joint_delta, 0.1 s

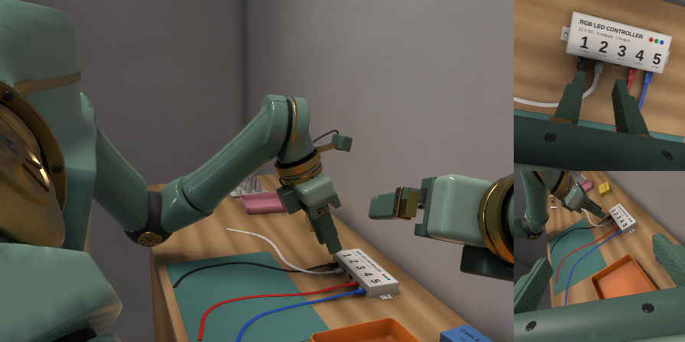R joints 48 35 -21 119 -111 84 -40, 486 -77 218, 14 92 -37, 95 -23 -23, 110. L joints 40 27 -19 122 92 -150 -86, 518 240 63, 37 -1 -93, 0 -100 1, 31. Torso joints 224. Camera 184 -483 403, 28 92 -27, 96 -29 0

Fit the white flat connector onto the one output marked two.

R499500500499500500499500 L590604416533627513616540
